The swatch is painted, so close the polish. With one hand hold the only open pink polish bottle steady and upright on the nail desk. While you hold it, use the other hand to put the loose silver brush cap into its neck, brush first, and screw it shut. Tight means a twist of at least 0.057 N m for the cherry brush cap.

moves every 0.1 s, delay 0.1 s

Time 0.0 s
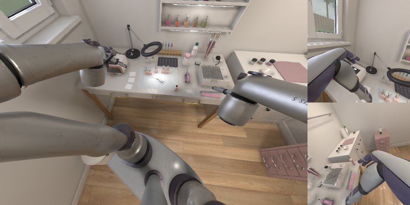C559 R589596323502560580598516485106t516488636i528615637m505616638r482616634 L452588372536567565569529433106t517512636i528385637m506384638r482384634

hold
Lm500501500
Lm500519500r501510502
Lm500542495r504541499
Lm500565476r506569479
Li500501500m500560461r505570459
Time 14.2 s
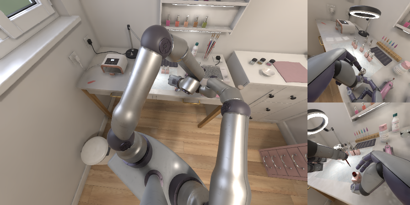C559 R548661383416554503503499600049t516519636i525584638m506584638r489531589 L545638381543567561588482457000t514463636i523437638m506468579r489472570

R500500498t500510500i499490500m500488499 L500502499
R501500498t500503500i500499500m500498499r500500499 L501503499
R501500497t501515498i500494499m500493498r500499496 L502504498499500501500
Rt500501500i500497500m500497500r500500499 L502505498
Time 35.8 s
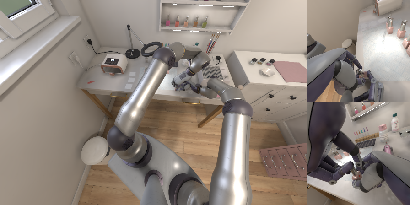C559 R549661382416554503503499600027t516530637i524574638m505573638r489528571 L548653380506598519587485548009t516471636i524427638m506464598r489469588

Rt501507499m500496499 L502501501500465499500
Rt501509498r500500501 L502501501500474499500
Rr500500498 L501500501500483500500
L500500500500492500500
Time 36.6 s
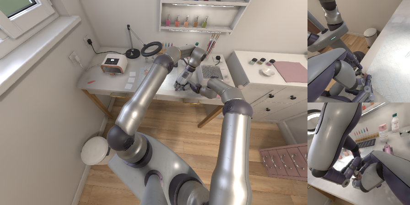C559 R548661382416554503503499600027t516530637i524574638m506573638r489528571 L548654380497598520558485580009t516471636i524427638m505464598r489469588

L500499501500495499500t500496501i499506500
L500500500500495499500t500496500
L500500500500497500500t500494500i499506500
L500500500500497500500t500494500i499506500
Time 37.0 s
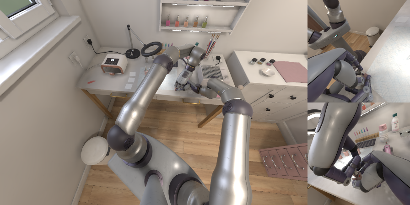C559 R549661382416554503503499600027t516530637i524574638m506573638r489528572 L549653381496598520553485584002t516467637i524433639m505464598r489469588

Li499504500
Rt501508498i500496499m500495498r500500499 L500500500500500500500t500499499i500503499
L500500500500503500500t501490497i499511496m500501498r500501498
L500500500500509500500t502482494i498520492m500502495r500502495
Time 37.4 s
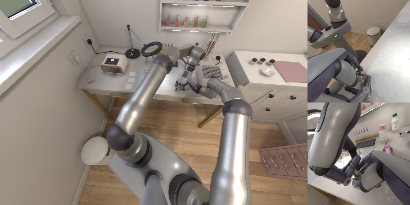C559 R549661382416554503503499600027t517530637i524574638m505573638r489528572 L548653381496598520553485584000t516465637i524435639m505464598r489469587

Rt500510498i500495499m500494498r500500499 L499500500500516500500t503475491i498524489m500502495
Rt500511497 L499500500501524500500t503476491m500502495r500501495
Rt500512497i500494499 L498500500501530501500t504476491i498523489m500502495r500501495
L498500500500533501500m500502495r500501495
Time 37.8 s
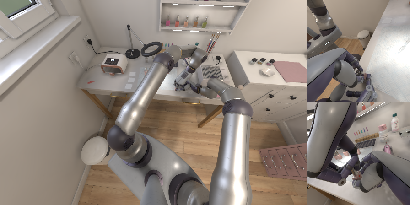C559 R549661382416554503503499600026t516530637i524574638m505573638r489528571 L548654381504598520581485556000t515463636i523437638m505465595r489472580

Rt501511497i500495499 L498500500500535500500m500502495r500501495
Rt501510498 L499499500501536500500m500502495r500501495
Ri500496499 L499499501501535500500i498523489m500502495r500501495
Rt501509498 L499499501500536500500m500502495r500500495
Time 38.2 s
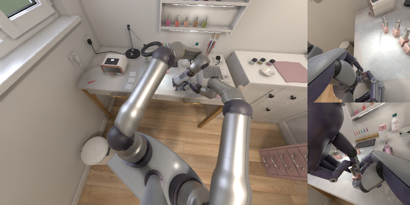C559 R549661382416554503503499600027t516530637i524573638m505573638r489528571 L547654381513598516598485512000t515463636i523437638m506465593r489473575

Rm500495498 L498500501500536500500
Rt501509498 L499500501501535500500
Rt501508498i500497499 L499499502501536500500m500502495r500500498
L499500502501536500500
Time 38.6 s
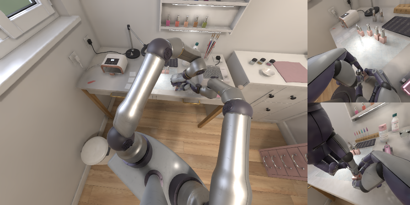C559 R549661382416554503503499600027t517530637i524573638m506573637r489528571 L547654381520598507590485459000t514463636i523437638m505465592r489472571

Rt501509498 L499500502501535500500
Rt501511497i500495499m500495498 L500500502500535501500
Rt501513497m500494498 L500500502500535501500t506477492m500502495
Rt501514497i500494499 L500500502500533500500
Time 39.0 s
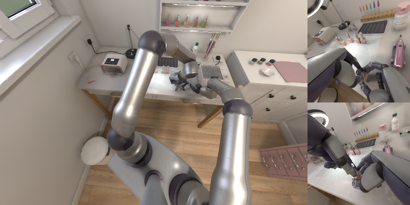C559 R549661382416554503503499600027t517530637i524573638m506573637r489528571 L547654381520598495555485418000t514463636i523437638m506466591r489472570

Rm500493498 L499500502501529500500
L500500502501521500500m500501495
Rt500512497i500495499m500494498 L500500501500514499500
Rt500509498i500496499m500495498 L500499501500507499500
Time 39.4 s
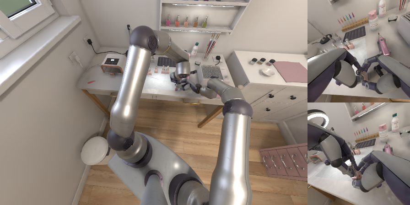C559 R549661382416554503503499600026t517530637i524574638m505573638r489528571 L547654382518598489524485404000t515463636i523437638m506466587r489472570

Rt500507498i500497499m500496498 L500500500500502500500t506477491m500501495
Rt500506499m500497499r500500501 L500500500
Rt500505499i500498500r500500503 Lt507477491m500501495
Rt500508498i500496499m500496499 Lt505482494i498518492
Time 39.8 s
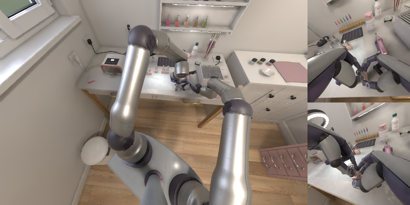C559 R548661382416554503503499600027t517530637i525574638m506573638r489528572 L547654382517598489523485404000t514462636i523437638m506467582r489472570

Rt500510497i500495499m500495498r500501500 L500500500500499500500t502494499i500506498m500500501
Rt499509498r500500498 L500499500500496500500t500501500i500499500
L500499499500485500500t500501500i500499500
Rt500511498i500494499m500494498 L500500498499472500500t500502500i500499500m500500502
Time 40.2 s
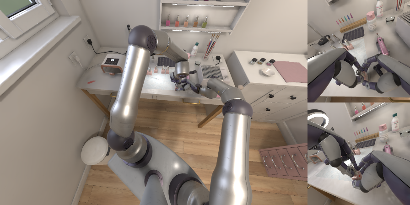C559 R549661382416554503503499600027t516530637i524574638m505573637r489528571 L547653382519598492538485409000t514465636i524435638m506467583r489472570

Rt500512497 L500500497499461500500t500502500i500498500
Rr500500499 L500501497500454500500t501505500i501494500m500499503r500500503
Rt500510498i500496499m500495498 L501501497500452500500t502507500i501491500m500499504r500499510
Rt500508498i500497499 L501501497499451500500t502504500i501494500m500498509r500499512
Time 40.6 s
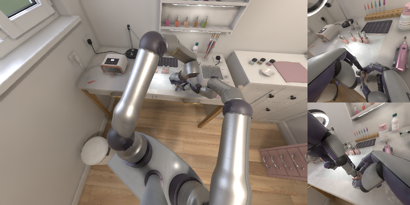C559 R549661382416554503503499600027t516530637i524573638m506573638r489528571 L547653381521598504583485446004t515469637i524430638m506467586r489472574

Rt500507498m500496498 L502501497499451500500m500498511r500498510
Rt500506499m500497499r500500501 L503501497499453500500m500498509r500498508
Rt500507499m500496499r500500502 L502501498499461500500m500498505r500498506
Rt501511497i500495499m500495498 L501501499500472500500m500499502
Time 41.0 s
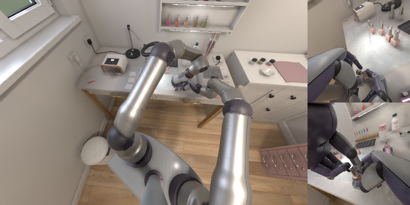C559 R548661382416554503503499600027t516530637i524573638m505573637r489528571 L547653380513598516598485512009t516471636i524427638m506464597r489470586

Rt501512497m500494498r500501500 L501501500500486500500
Rt501511497r500500499 Lm500500501
Lr500500501
Rm500495498r500499499
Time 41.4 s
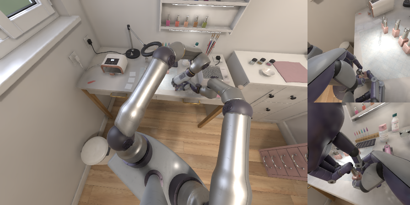C559 R549661382416554503503499600027t516530637i524574638m505573637r489528571 L548654380511598517596485524009t516471637i524427638m505464598r489470588

L500500500500500500500t501498500i500504500
L500500500500498500500t501496500i500506500
L500500500500496500500
L500500501500495500500t500496501i499506500
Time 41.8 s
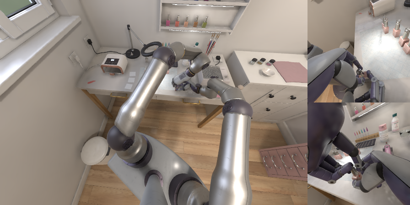C559 R548661382416554503503499600027t516530637i524574638m505573637r489528571 L548654380510598518595485527003t517468636i524432638m505464598r489470588

L500500501500496500500i500506500
L500500500500497499500t500496500i500506500
L501500500500498499500t500494499i500500499
L500500500500500500500i499506498
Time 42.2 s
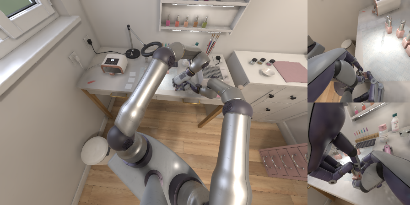C559 R549661382416554503503499600027t516530637i524574638m506573637r489528571 L548654381510598518594484532000t517465637i524435639m506464598r489470588

Rt501511498m500494498 L500501500500504500500t501486496i499516494m500501496r500501496
L499500500500515500500t502480493i498524490m500502495r500502495
L499500500500523500500t502486496i499516494m500502495
L500500500500517500500t502488496i499513495m500502495r500501495
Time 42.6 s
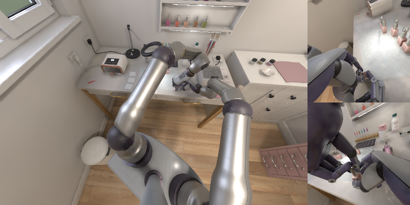C559 R549661382416554503503499600027t516530637i524573638m505573637r489528571 L547654381513598516598485513000t516463637i523437638m506465596r489471584

Rt501509498i500497500m500495499 Lt502486495i499515494m500502495r500501495
Rt501508498m500496499 L500500500500501500500t502483495i498518493m500502495r500501495
Rt501507499i500498500m500497499r500501501 Lt502481494i498520492m500502495r500501495
Rt501505499m500498499r500501503 Lt503478492i498523489m500502495r500501495
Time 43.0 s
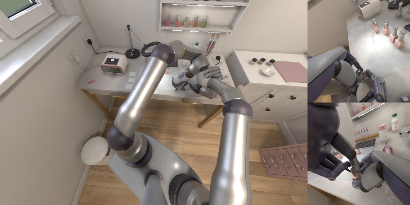C559 R549661382416554503503499600027t516529637i524573638m506573638r489528571 L547654381514598515599485507000t516463637i523437638m505466591r489472577

Rt501504499i500499499r500501505 Lt504477491i498524488m500502495r500501495
Rt501504499m500499500r500500507 Li498524489m500501495r500500495
Rt501503499r500500507 Lm500501495
Rt501506499i500498500r500501506
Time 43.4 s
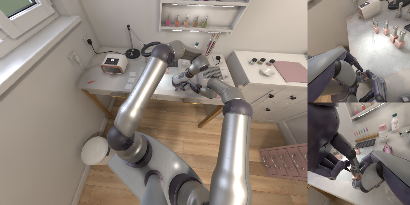C559 R549661382416554503503499600028t516529637i524574638m506573638r489528578 L547654381514598515599485507000t515463636i523438638m506467588r489473572

Rt501510498i500496500m500496499r500500501 Lm500501495r500499498
Rt502514497i500494499m500494498r500500496
Rr500499495 L500500500500503500500m500501495
Rt501510498i500496499m500496499r500499495 L500500500500507500500m500501495
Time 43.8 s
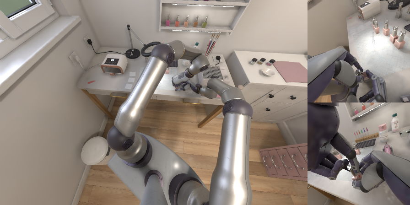C559 R549661382416554503503499600027t516530637i524573638m505573638r489528577 L547654381514598515599485506000t515463636i523438638m505467584r489472570

Rt501508498i500497499m500497499r500500495 L500500500500511500500
Rt501507498i500498499m500498499 L500500500500514500500m500500496
Rt501505499r500501500 L500500500500516500500
Rt501506499i500498500r500500503 L500500500500517500500
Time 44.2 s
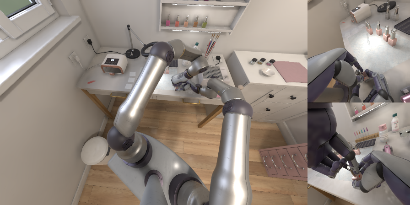C559 R549661382416554503503499600027t516529637i524573638m506573637r489528572 L547654381517598512598485486000t515463636i523438638m506468579r489472570

Rt501510498i500497499m500497499 L500500501500517500500
Rt502514497i500495499m500495499r500499500 L500500501500517500500
Rr500500497 L499500500500516500500t507478492
Rt501512497r500500496 L499500500500517500500
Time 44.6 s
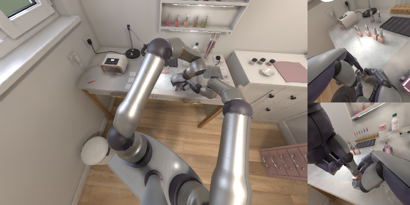C559 R549661382416554503503499600027t517530637i524573638m506572638r489528574 L547654381519598507591485462000t515463636i523438638m505468579r489472570

Rt501511497i500496499m500496498 L500500501500517500500
Rt501510498m500497499r500500498 L500500501500517500500
Rt501508498i500497499 L500501501500517500500
Rt500509498 L500500501500516499500
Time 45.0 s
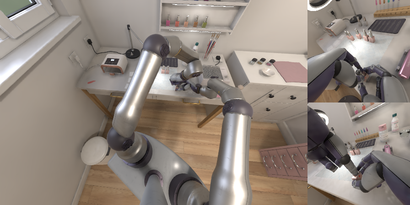C559 R549661382416554503503499600027t517529637i524573638m505572638r489528571 L547654381520598502579485440000t517463636i523438638m505468579r489472570

L500500501500515499500
Rt500511498i500496500 L500500500500514500500t503483495i499519492
Ri500495499 L500500500500511500500t502486496i499515494
L500501500500507500500t502484495i499518493
